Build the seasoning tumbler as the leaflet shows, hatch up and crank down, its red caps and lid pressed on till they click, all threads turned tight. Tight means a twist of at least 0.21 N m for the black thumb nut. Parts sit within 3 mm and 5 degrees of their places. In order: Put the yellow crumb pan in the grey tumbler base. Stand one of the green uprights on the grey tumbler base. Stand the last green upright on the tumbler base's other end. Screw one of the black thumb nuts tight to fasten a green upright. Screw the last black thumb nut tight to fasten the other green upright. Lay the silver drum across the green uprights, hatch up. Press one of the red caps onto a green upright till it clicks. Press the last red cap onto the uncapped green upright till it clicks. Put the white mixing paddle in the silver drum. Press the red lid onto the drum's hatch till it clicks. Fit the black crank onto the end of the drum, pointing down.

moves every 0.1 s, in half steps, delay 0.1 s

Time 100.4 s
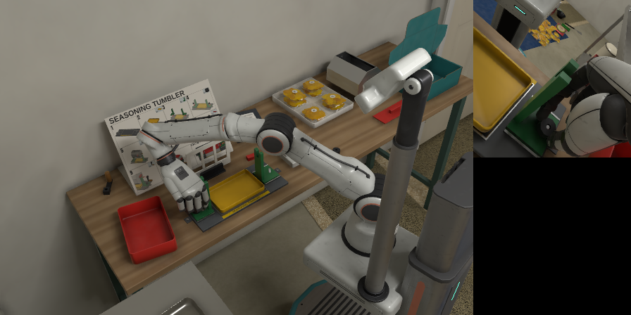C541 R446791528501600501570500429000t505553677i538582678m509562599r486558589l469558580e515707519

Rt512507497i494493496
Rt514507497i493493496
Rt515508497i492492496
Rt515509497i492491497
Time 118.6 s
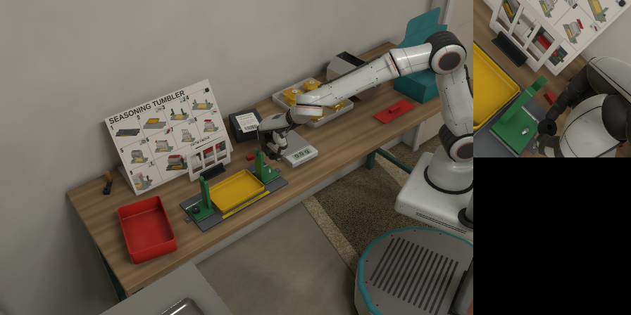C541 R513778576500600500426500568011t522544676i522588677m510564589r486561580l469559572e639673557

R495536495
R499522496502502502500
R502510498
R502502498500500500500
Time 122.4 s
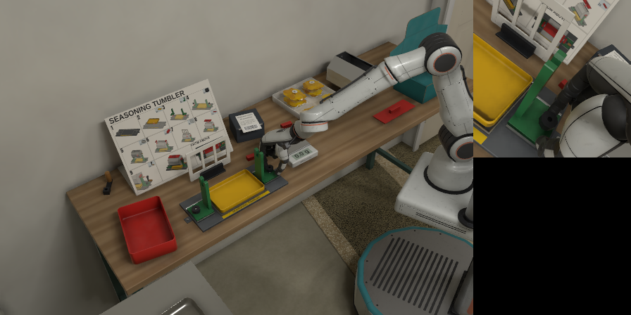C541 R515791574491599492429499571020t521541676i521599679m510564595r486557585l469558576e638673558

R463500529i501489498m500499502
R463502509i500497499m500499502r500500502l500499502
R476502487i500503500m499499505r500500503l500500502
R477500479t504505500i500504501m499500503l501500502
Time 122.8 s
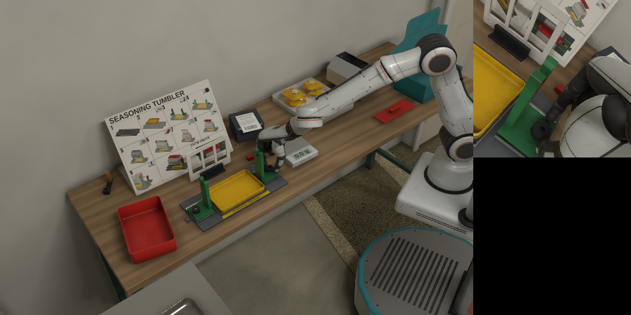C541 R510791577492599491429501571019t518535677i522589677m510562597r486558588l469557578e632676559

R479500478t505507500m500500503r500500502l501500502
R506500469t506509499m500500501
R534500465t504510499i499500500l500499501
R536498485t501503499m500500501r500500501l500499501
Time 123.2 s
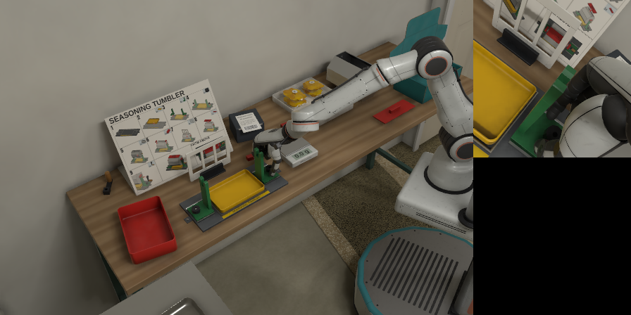C541 R509791573492599492429500571017t522539677i522593678m509562601r486558590l469557580e632676557

R527500509t499499500m500500503r500500502l500499502
R531504518t498497500
R526502517i500491499l501500501
R493502525i501490498
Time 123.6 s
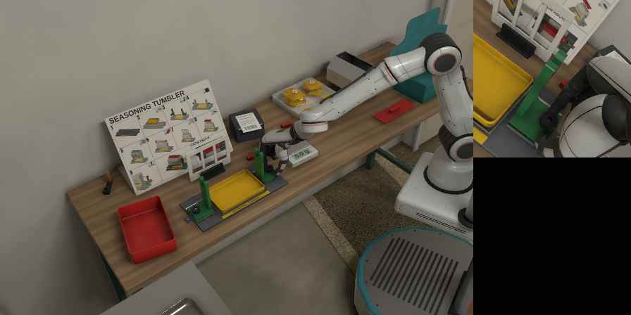C541 R516791574491599492429499571018t522541676i521600679m509562603r486558592l469556582e638673558

R461500529i501490498
R463502509500500498500i500497499l500500501
R478500485t500501500i499502501
R477500479t503505500
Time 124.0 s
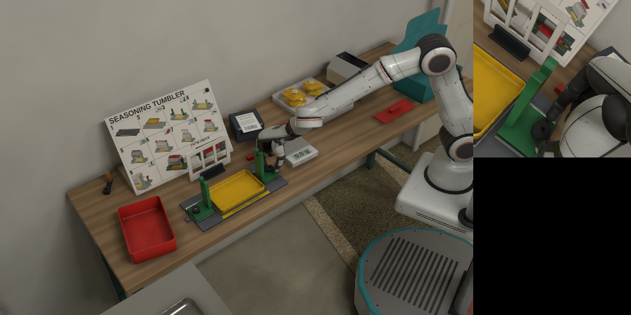C541 R510791577492599491429501571020t518535677i522590677m509562603r486558592l470556583e632676559

R479500478t505506500
R506500469t505509499i500501500
R534500465t504509499
R536498485t501503499m500500501r500500501
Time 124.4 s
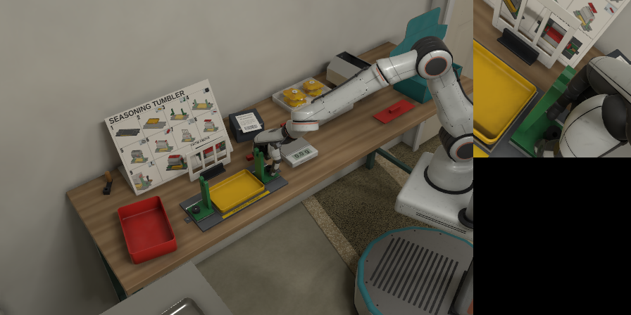C541 R509791573492599491429501571017t522539677i521593678m509562604r486558592l469556583e631676557

R527500509t499499500l501500501
R529504519t498497500i500494499
R526502515i500492498
R495502525i500490498
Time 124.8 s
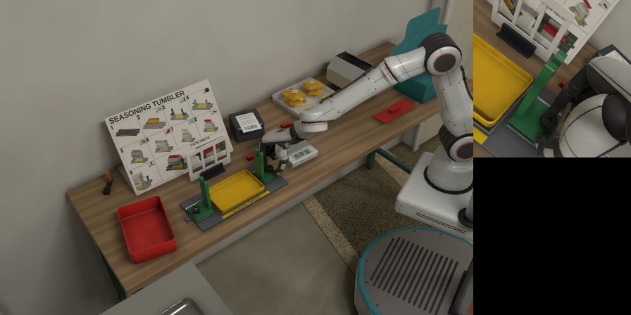C541 R515791573491599492429500571019t522541676i521600679m509562604r486558593l470556584e637674558

R464502531i501490498
R461502509i500497499
R476500485i500502500m499500501
R477498479t504505500i500503501
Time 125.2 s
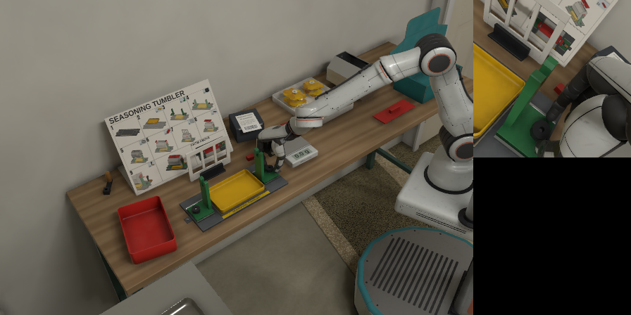C541 R511791578492599491429501571020t518535677i522590677m509562604r486558593l470556584e633675559

R477498481t505506499
R495500478t506509499
R513500478t504510498
R512498486t502507499
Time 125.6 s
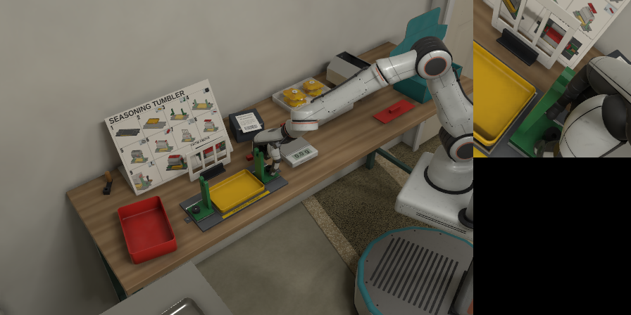C541 R508791573492599492429500571017t522539677i522593678m509562605r486558593l470556584e632676557

Rt499500500
Rt498497501r500499501
hold
R503500494
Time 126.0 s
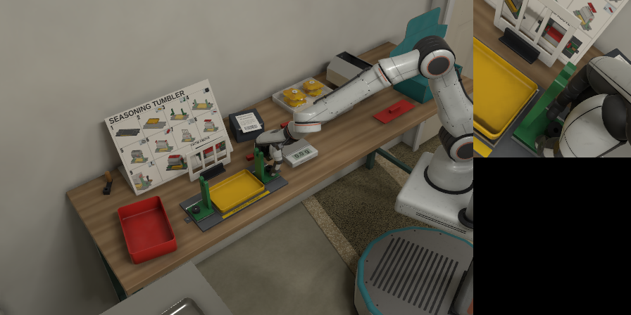C541 R509791572492599492430500571015t522541676i522593678m509562605r486557594l470556584e632676557

R514500486
R524500481m499500500
R524500497
R524502515
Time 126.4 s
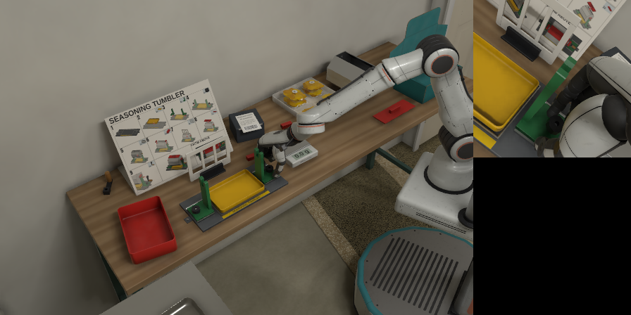C541 R512791570491599492429500571019t522540677i522598679m508562605r486557594l470556584e634675557

R531502518i500493499
R526502515i500491498
R493502523i501489498
R463502529i501489498
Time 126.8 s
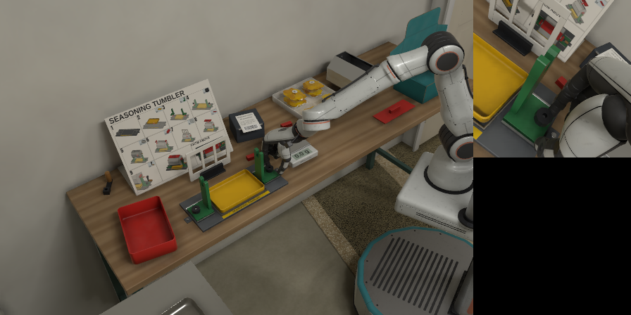C541 R515790576491599492429500571017t522539677i522594678m508562605r486557594l470556584e637674558

R463502511i501496499
R476502487i500502500m499500500
R477500479
R481500478t503506499i500503501
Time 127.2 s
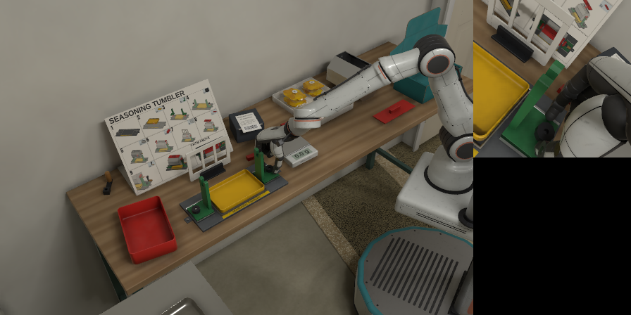C541 R509791576492599491429501571021t518534677i523591677m507562605r486557594l470556584e632676559

R508500469t504508499m498500500
R534500463t503509498
R536498485t501502499i501501500
R526500511t499499500i501500500m499500500
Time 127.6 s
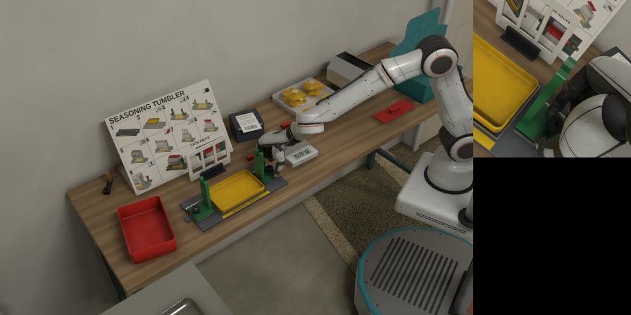C541 R512791570491599492429500571016t522542676i524597679m506562605r486557594l470556584e634675557

R529504519t499497501i500495499
R526502517i498492498m499500500
R495502525i498489497
R464502531i499488498
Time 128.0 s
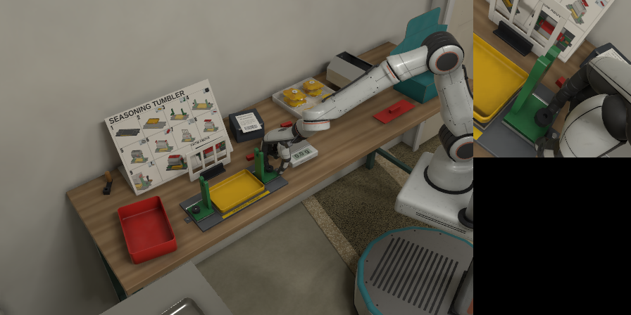C541 R515791576491599492429500571018t521539677i525596678m505561605r486557594l470556584e637674558

R463502511i500495499m499500501
R478500485i501499500m498501501
R479500476t503505499i501500500
R479500478t504506499i501501500
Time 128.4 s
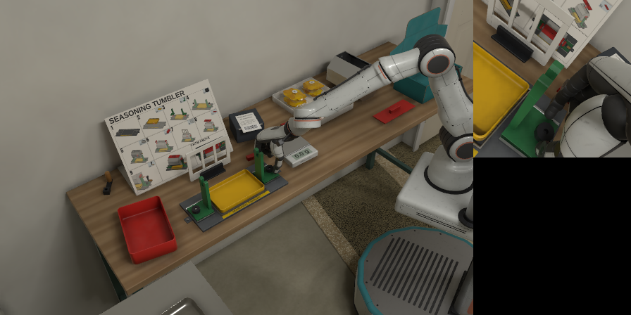C541 R509791575492599491429501571022t518534677i527593678m504561604r486557594l470556584e631676558

R506500469t505508499m499501501
R534500463t504508499m498501501
R536498485i501500500
R526500511t499499500
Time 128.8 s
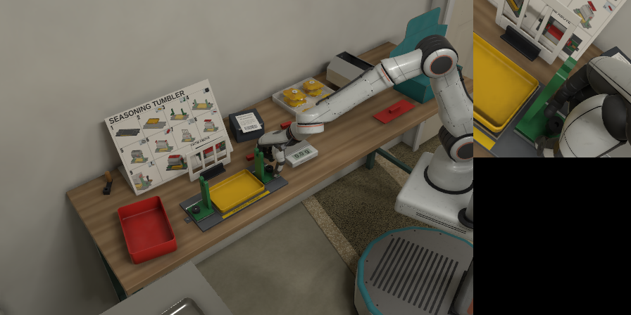C541 R512791570491599492429500571016t523541676i528596678m503562605r486557594l470556584e634675557

R529502519i499496499
R526502517i497494499m499500501
R495504525t499499500i496490498
R466504531i497488498
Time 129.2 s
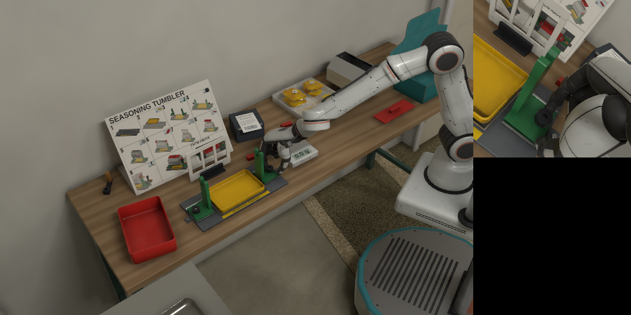C541 R516790575491599492429500571019t522540676i529600679m502561605r486557594l470556584e638673558

R463502511i499493499m499501501
R476500485i501496500
R477500477t503504500i501498500m499501501
R477500481t505505500m499501501r499500500
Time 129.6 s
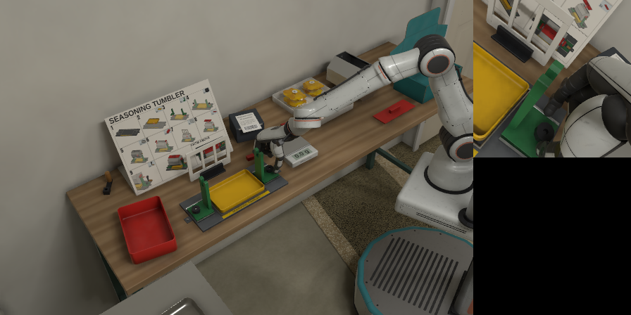C541 R509791576492599491429501571023t517534677i530596678m501560604r486557594l470556584e631676558

R495500478t506508499
R511498478t505509499
R512498486t502506499
Rt499500500
